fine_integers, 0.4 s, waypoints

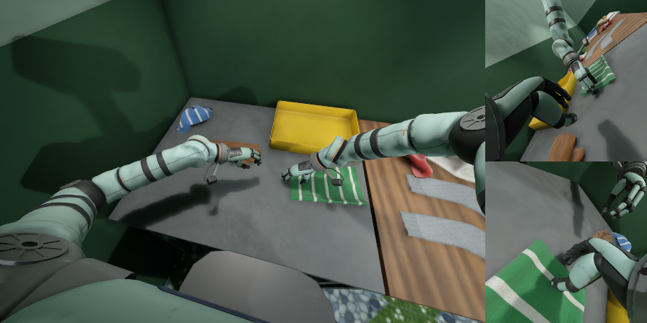R 478 -76 793, 0 -3 -100, -12 99 -3, 39, tips 13 14 104, 17 65 105, 4 65 105. L 457 84 882, 21 -37 -91, -46 78 -42, 22, tips 9 -23 104, 18 -61 105, 3 -53 105. Base. Head 14 49. Camera 121 20 1382, 56 16 -81, 25 -97 -3
47846,-7551,79266,1955,-31318,457,3859,1281,1381,10400,1733,6492,10513,379,6509,10498,45693,8406,88170,-7716,28661,-6417,2183,886,-2263,10368,1752,-6073,10504,342,-5338,10527,0,0,0,2497,8484

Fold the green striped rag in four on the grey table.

47871,-7880,79115,1917,-31330,458,2835,1281,1881,10400,1738,6003,10515,379,6009,10498,45808,8505,88111,-7719,28666,-6423,2158,877,-2241,10369,1748,-6042,10498,344,-5258,10474,-20,3,0,2478,8480
